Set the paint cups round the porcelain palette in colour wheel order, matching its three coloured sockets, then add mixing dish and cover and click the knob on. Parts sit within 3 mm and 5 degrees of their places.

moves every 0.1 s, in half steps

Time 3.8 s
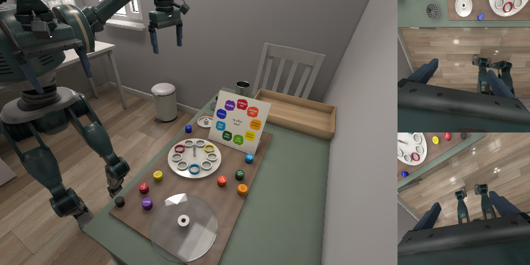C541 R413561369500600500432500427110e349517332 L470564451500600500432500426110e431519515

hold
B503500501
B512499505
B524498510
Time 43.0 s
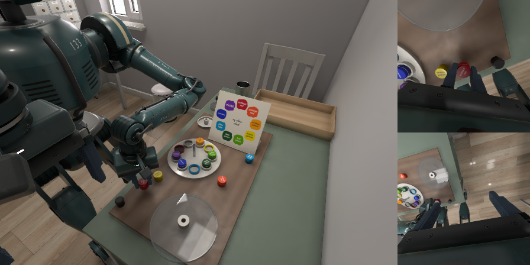C541 R456561281500600500450500413110e388527256 L458631343501600500406501467028e494587407

L538450561500508500500e532466564
L549462581500508500500e529466590
L554474590500508500500
L555486593502508500500
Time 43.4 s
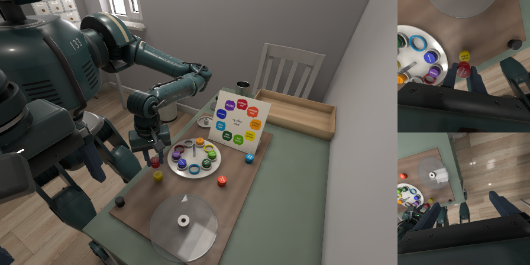C541 R456561281500600500450500413110e388527256 L468623358501600499404501473028e500580425

L555498595502508500500
L554506590500508500500
L550514588500508500500
L542522572502508500500
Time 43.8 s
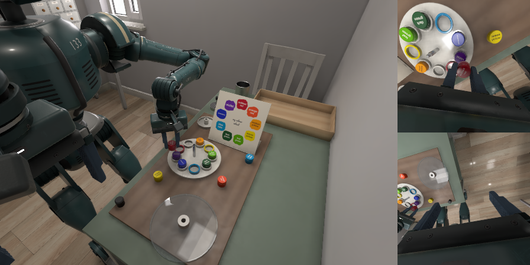C541 R456561281500600500450500413110e388527256 L479624377501600499402500478028e498575450

L530530550502508500500
L518526527500506500500
L508514512
hold
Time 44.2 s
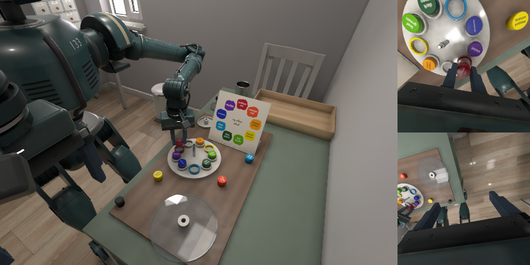C541 R456561281500600500450500413110e388527256 L483628385500600500402500482028e494574459

hold
L498508500
L496518499
L496524499
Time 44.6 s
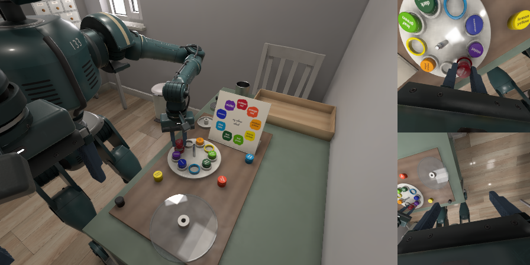C541 R456561281500600500450500413110e388527256 L483631385500600500402500482028e494575459

L498522500
L500518498
L500514498
L500508500
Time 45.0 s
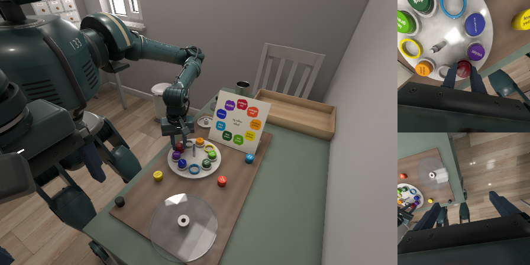C541 R456561281500600500450500413110e388527256 L483634384500600500402500482028e494577459

L500504500500500500510
L500500500
L500496500
L500486500
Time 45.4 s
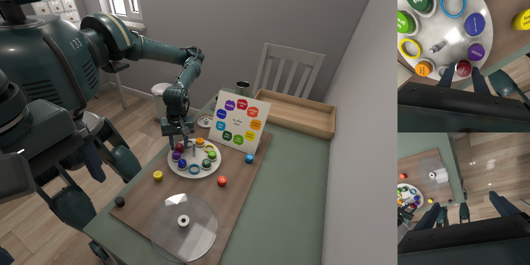C541 R456561281500600500450500413110e388527256 L483634384500600500402500482038e494577459

L498478498500500500505
L493474485
L484474465
L471478444
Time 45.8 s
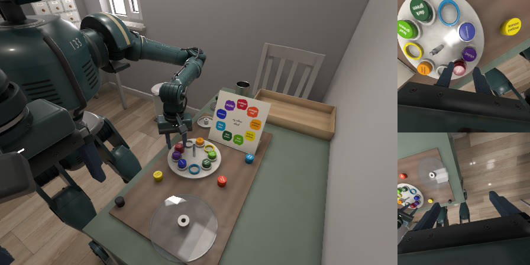C541 R456561281500600500450500413110e388527256 L480629380500600500402500482043e495577455

L463486429e523514411
L461492420
L461498420
L461502422
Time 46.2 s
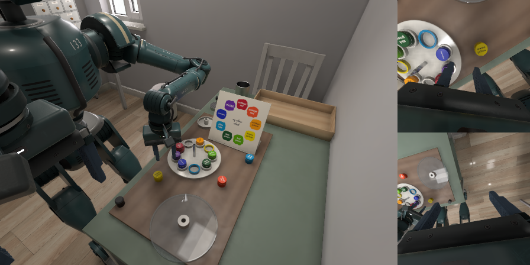C541 R456561281500600500450500413110e388527256 L472627363500600500402500482043e499580435

L465508431
L475514447
L484518465
L491512484
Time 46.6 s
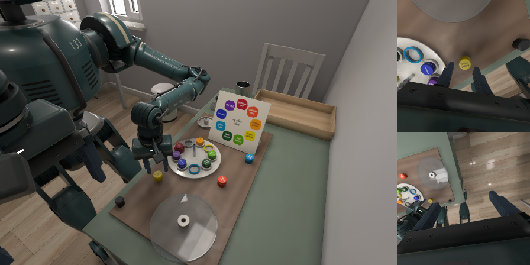C541 R456561281500600500450500413110e388527256 L467630353500600500402500482043e498584421

hold
L500500500
hold
L502502500
L502512500
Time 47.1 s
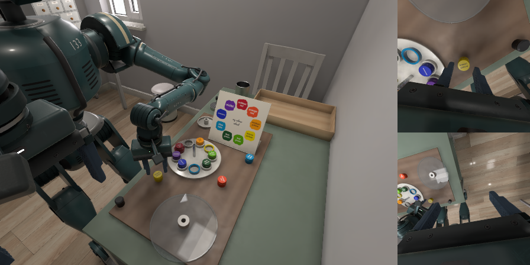C541 R456561281500600500450500413110e388527256 L467631353500600500402500482043e498584421

L502524500
L502530498
L500528500
L498520500
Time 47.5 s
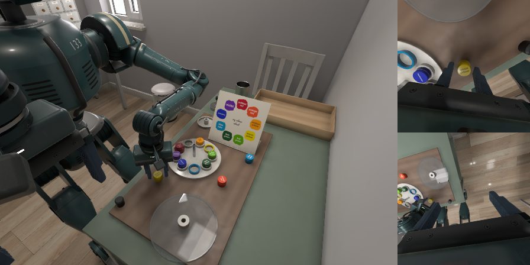C541 R456561281500600500450500413110e388527256 L467637353500600500402500482043e497586421

L500512500
hold
L500502500
L500500500500500500482
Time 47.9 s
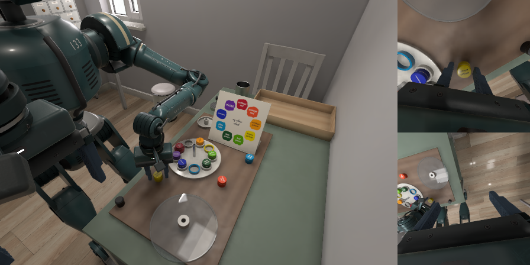C541 R456561281500600500450500413110e388527256 L467638353500600500402500482042e496587422

hold
hold
hold
L500498500
L500488500
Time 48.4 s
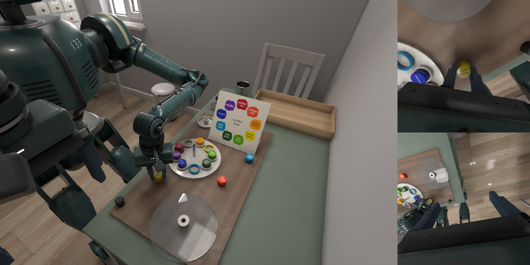C541 R456561281500600500450500413110e388527256 L467638353500600500402500482028e496587422

L502476502
L514462511
L531450522
L551444535
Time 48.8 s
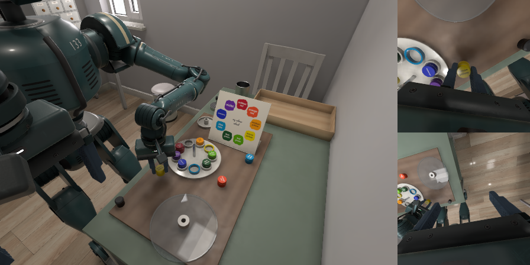C541 R456561281500600500450500413110e388527256 L470630355500600500402500482028e498583424

L565444548
L576448556502500500500
L579454558
L583464559
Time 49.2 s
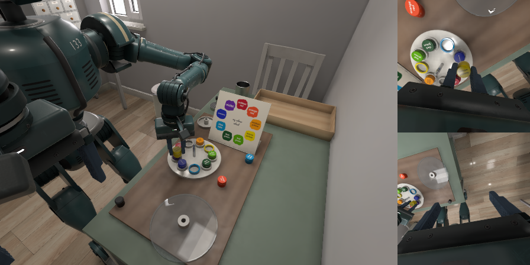C541 R456561281500600500450500413110e388527256 L485619366500600500402500482028e500575439

L585472559
L585486561e490466569
L583502561e485476562
L574530553
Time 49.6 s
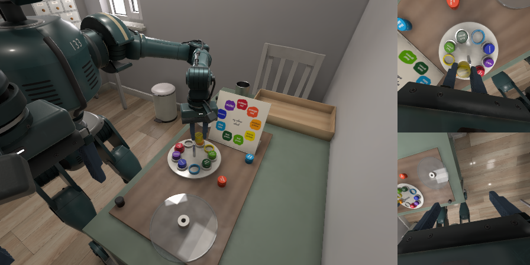C541 R456561281500600500450500413110e388527256 L503615379500600500402500482028e498569453

L560556543
L536562526
L514552511
L504530503
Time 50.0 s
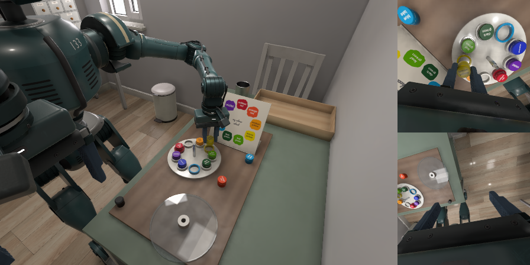C541 R456561281500600500450500413110e388527256 L512627385500600500402500482028e495572458

L500510500
hold
hold
L498510498
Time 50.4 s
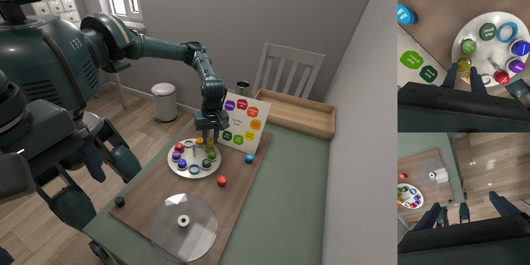C541 R456561281500600500450500413110e388527256 L512628385500600500402500482028e495572458

L496520497
L496524499
L500520500
L500518500
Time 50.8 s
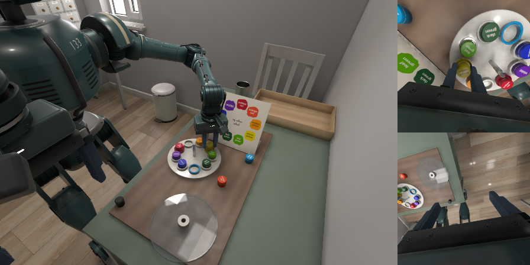C541 R456561281500600500450500413110e388527256 L511633385500600500402500482028e495574458

L500516500
L500510500
L500504500500500500510
L500502500
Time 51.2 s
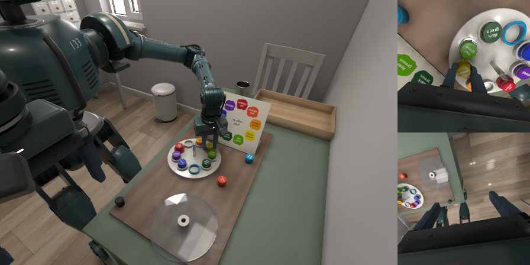C541 R456561281500600500450500413110e388527256 L511634385500600500402500482034e495574458

L500498500
L502488500
L504478499500502500505
L515474496504514501500
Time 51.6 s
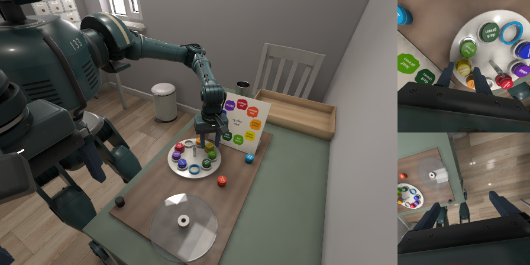C541 R456561281500600500450500413110e388527256 L512631385500600500401500484043e495574458

L530476491508524501500
L549480484510530500500
L565484479510532500500
L573490476510532500500
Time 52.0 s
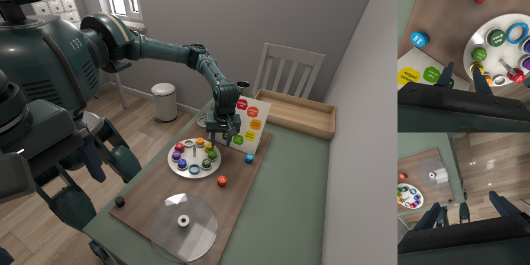C541 R456561281500600500450500413110e388527256 L523627381500600507400500506043e499572450

L575494474511532498500
L577496475509532497500e519484438
L577498475509532497500
L573504476509532495500
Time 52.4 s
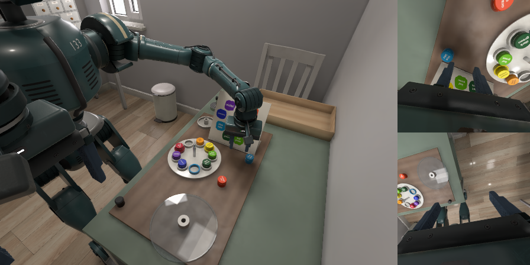C541 R456561281500600500450500413110e388528256 L539627376503599514404499529043e502570437

L565510479509532495500
L549512486509532495500
L532514491507530495500
L515510494505520495500
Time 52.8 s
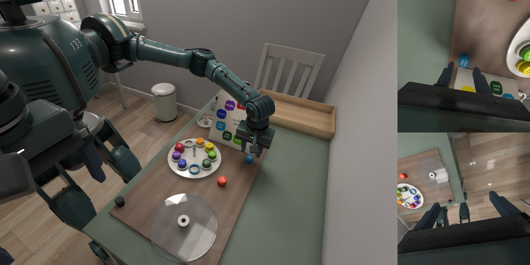C541 R456561281500600500450500413110e388527256 L548629374509598518413500549043e503569427

hold
hold
hold
L498512500
L496526499
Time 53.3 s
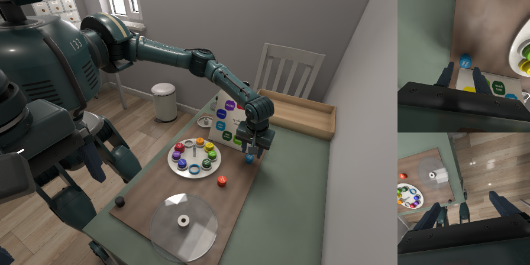C541 R456561281500600500450500413110e388527256 L548630373511598518413500550043e503569427

L496532499
L498530502
L500520500
L500512500
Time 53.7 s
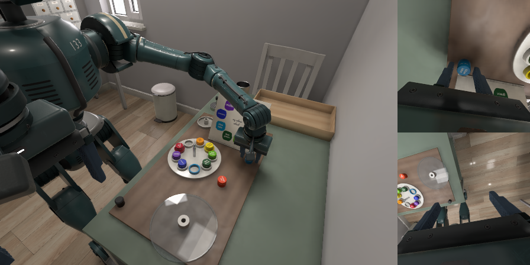C541 R456561281500600500450500413110e388528256 L548636373511598518413500550043e502572426

hold
hold
L500500500500500500482
hold
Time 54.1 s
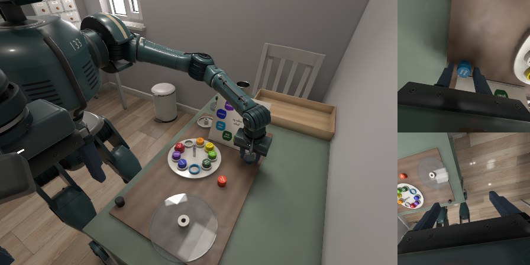C541 R456561281500600500450500413110e388527256 L548637373511598518413500550038e502572426

hold
hold
L500498500
L500488500
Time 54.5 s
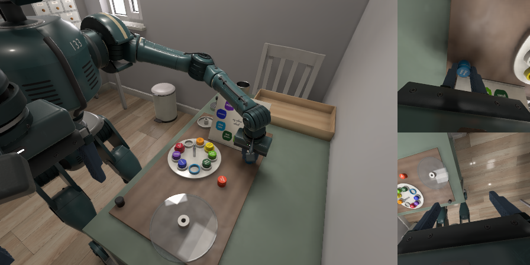C541 R456561281500600500450500413110e388528256 L547637373511598518413500550028e502572426

L498476500500502500500
L485470495500514500500
L465468490500526500500
L444468486500534500500
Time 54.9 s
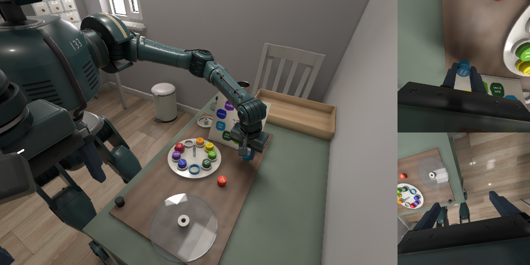C541 R456561281500600500450500413110e388528256 L543630372513598517420500560028e503570429

L428468484500534502500
L418472480500534502500e503484519
L415474477500534500500e502486513
L415478477500534500500
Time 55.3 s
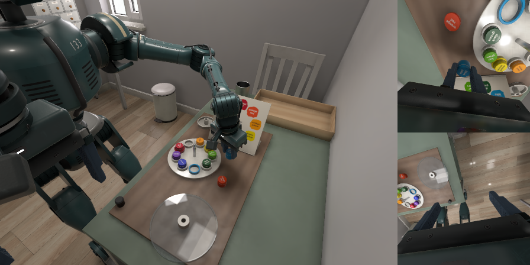C541 R456561281500600500450500413110e388527256 L526624367517598513438501578028e503568434

L415482477500534502500
L412488479500534502500
L412494479500532502500
L416504480502532500500
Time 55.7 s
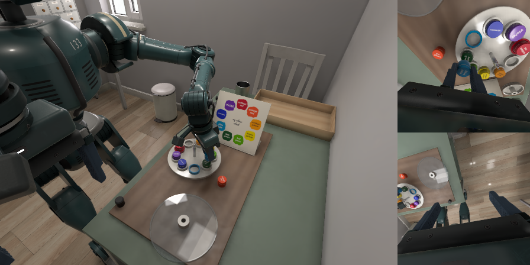C541 R456561281500600500450500413110e388527256 L507622363519598508459500591028e503568433

L426514479502534500500
L450526485500534502500
L471530491500532502500
L490520498500520500500
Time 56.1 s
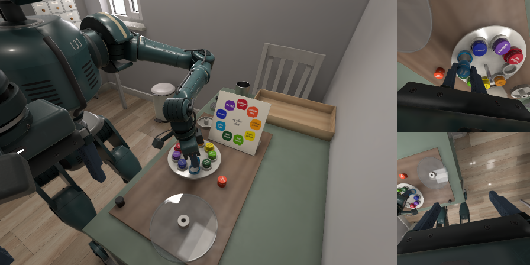C541 R456561281500600500450500413110e388527256 L498627360521598504481500598028e503571431

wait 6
L502500500
hold
hold
hold
